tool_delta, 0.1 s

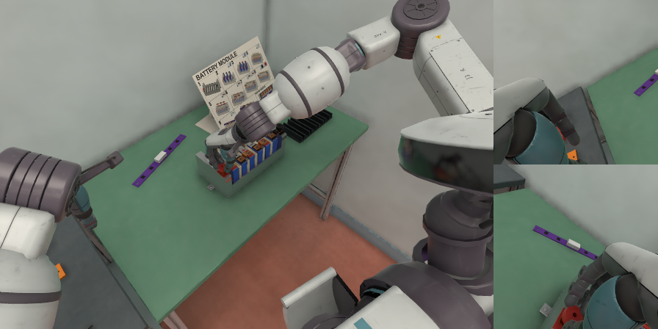R -90 694 612, 0 100 -1, -79 1 62, 16, tips 22 40 153, 35 78 155, 8 76 154. L -346 502 309, 0 100 1, 77 0 -64, 11, tips 22 -36 153, 23 -81 155, 9 -54 93. Base. Camera 850, -1 75 66, 100 2 0

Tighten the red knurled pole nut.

R502500501500499553485t502522493i497485496m500489495 L499500500500500500501t500500500i500500500m500500500 B500500500
